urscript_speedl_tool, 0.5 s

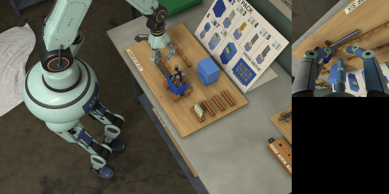R 0 1135 888, 8 99 -10, 57 4 82, 36, tips 0 -26 147, 23 13 146, -22 13 147. Base. Camera 2067, -5 86 52, 100 6 0

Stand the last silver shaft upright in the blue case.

speedl(in_tool([0.030, 0.017, 0.067, 0.10, -0.14, 0.95]), a=5)
rq_move(190)
set_thumb([0.000, 0.000, 0.000])
set_index([0.000, 0.000, 0.000])
set_middle([0.000, 0.000, 0.000])
set_base([0.000, 0.000, 0.000])
